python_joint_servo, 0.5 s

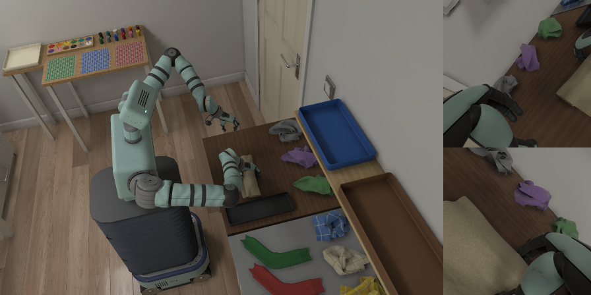R joints 83 32 -90 96 64 -88 127, 527 -24 773, -2 0 -100, 100 -9 -2, 53, tips 13 6 105, 18 73 106, 3 73 106. L joints 109 74 -108 128 66 -61 103, 487 183 910, 0 0 -100, -99 17 0, 36, tips 13 -15 104, 17 -64 105, 3 -64 105. Torso joints 202. Base. Camera 283 -1055 2262, 8 64 -76, 97 -22 -9
right.servo_j([1.457, 0.554, -1.573, 1.667, 1.116, -1.536, 2.212])
right.gripper.move(0.053)
right.move_thumb(0.013, 0.006, 0.105)
right.move_index(0.018, 0.073, 0.106)
right.move_middle(0.003, 0.073, 0.106)
left.servo_j([1.895, 1.292, -1.885, 2.236, 1.152, -1.058, 1.791])
left.gripper.move(0.036)
left.move_thumb(0.013, -0.015, 0.104)
left.move_index(0.017, -0.064, 0.105)
left.move_middle(0.003, -0.064, 0.105)
torso.move(0.202)
base.move(0.000, 0.000, 0.000)

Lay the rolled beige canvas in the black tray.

right.servo_j([1.455, 0.554, -1.573, 1.665, 1.120, -1.531, 2.207])
right.gripper.move(0.034)
right.move_thumb(0.013, 0.020, 0.104)
right.move_index(0.018, 0.065, 0.105)
right.move_middle(0.003, 0.066, 0.105)
left.servo_j([1.895, 1.291, -1.885, 2.235, 1.153, -1.057, 1.790])
left.gripper.move(0.037)
left.move_thumb(0.013, -0.014, 0.104)
left.move_index(0.018, -0.065, 0.105)
